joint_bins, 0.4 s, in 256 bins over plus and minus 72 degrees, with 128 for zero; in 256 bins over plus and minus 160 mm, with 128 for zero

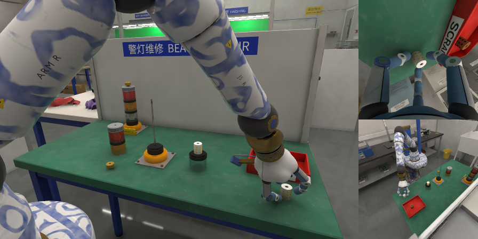R joints 49 40 15 102 -16 9 1, 547 -346 30, 46 -23 -86, 77 -38 51, 39, tips 0 -27 147, 24 14 147, -24 14 147. Torso joints 477. Base. Camera 18 -374 389, 80 51 -33, 53 -85 -3

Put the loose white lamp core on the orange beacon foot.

128 129 128 128 128 127 128 42 128 133 128 125 126 128 132 126 128 128 128 128 128
